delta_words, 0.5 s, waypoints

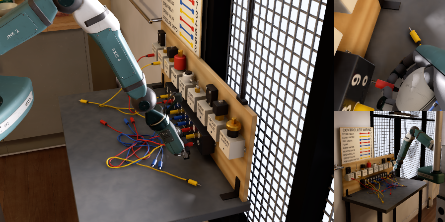R 62 755 1089, 45 62 64, 21 62 -76, 0, tips 18 36 106, 18 58 108, 6 45 63. Base. Camera 808, 0 50 87, 100 0 0

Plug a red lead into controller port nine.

R right 5 away 2 tipnear 1 ccw 2 tipleft 3 close 1t501517489i504482488m500500500 B500500500
